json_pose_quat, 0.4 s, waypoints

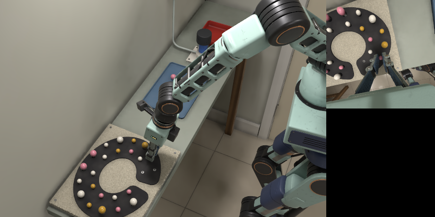R 469 279 43, 21 -2 -98, -11 -99 0, 14. Base. Camera 164 1004 1108, 24 -63 -74, -94 -35 0
{"arm": {"position": [0.469, 0.279, 0.043], "rotation": [0.006, 0.993, -0.054, 0.106], "gripper": 0.014}, "base": [0.000, 0.000, 0.000]}

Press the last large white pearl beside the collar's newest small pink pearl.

{"arm": {"position": [0.469, 0.279, 0.044], "rotation": [0.004, 0.993, -0.054, 0.104], "gripper": 0.029}, "base": [-0.001, 0.000, 0.001]}
